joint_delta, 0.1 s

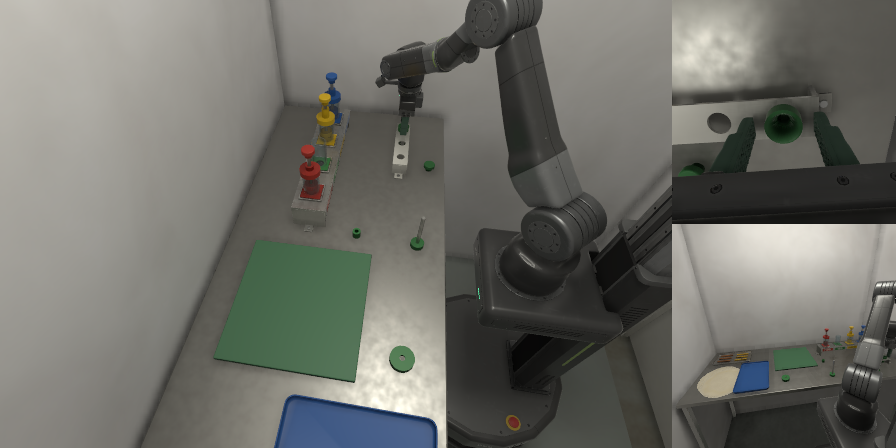R joints 48 50 72 0 59 -49, 399 -473 60, 0 0 -100, 2 -100 0, 55. Torso joints 466. Base. Camera 433 556 824, 12 -61 -78, -99 -17 -2

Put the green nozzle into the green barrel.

R499500499500501501460 B500500500
